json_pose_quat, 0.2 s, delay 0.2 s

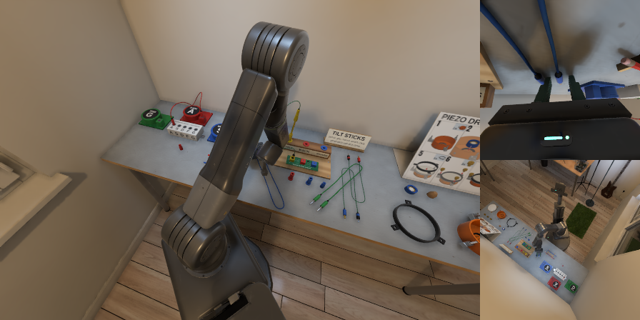R 364 -393 19, 68 -19 -71, 27 96 0, 34. Base. Head -30 52. Camera -104 -40 690, 54 -30 -79, -50 -87 0
{"arm": {"position": [0.364, -0.393, 0.019], "rotation": [0.376, 0.127, 0.916, -0.053], "gripper": 0.034}, "base": [0.000, 0.000, 0.000], "head": [-0.518, 0.906]}

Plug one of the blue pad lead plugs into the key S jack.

{"arm": {"position": [0.364, -0.392, 0.015], "gripper": 0.000}}
